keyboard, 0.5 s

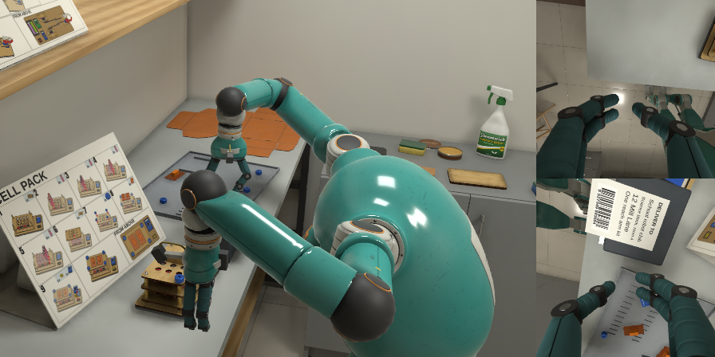R -65 732 1538, -2 100 -1, -99 -2 -13, 27, tips 0 -23 145, 12 22 147, -12 22 146. L -76 687 934, 0 100 1, 14 0 99, 17, tips 0 18 145, 12 -17 146, -12 -17 147. Base. Camera 858, 2 41 91, 100 -6 0

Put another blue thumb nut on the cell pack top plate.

R> d27 f11 w130 i1 q21
